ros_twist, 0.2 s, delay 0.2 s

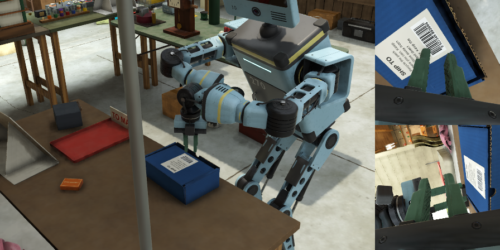R 461 15 173, 98 15 -13, -13 -2 -99, 20. L 539 114 130, 1 -1 -100, -81 58 -1, 21. Base. Camera 1213 1268 956, -44 -76 -48, -86 51 -2

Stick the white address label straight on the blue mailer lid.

right_twist: {linear: {x: 0.000, y: 0.000, z: 0.000}, angular: {x: 0.00, y: 0.00, z: 0.00}}
right_gripper: {position: 0.020}
left_twist: {linear: {x: -0.140, y: 0.179, z: 0.147}, angular: {x: 0.00, y: 0.00, z: 0.00}}
left_gripper: {position: 0.040}
cmd_vel: {linear: {x: 0.000, y: 0.000}, angular: {z: 0.00}}
